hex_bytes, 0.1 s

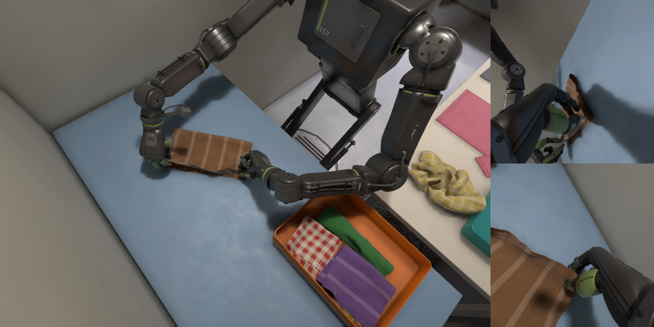R -214 788 422, 10 99 12, -14 13 -98, 4, tips 15 37 124, 24 55 126, 6 58 125, -10 40 62, -22 40 56. L 35 790 390, -67 73 10, -10 4 -99, 5, tips 16 -37 124, 24 -59 126, 7 -56 125, -10 -40 62, -21 -39 57. Base. Camera 830, 5 88 46, 100 -5 0

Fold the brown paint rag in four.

80382A7F5800800800B968027F08008008008007FE80C7FC80180D7FF8008008007F882D7FE800800800B8A8018168028008008008008008008077F3800800800800800800800
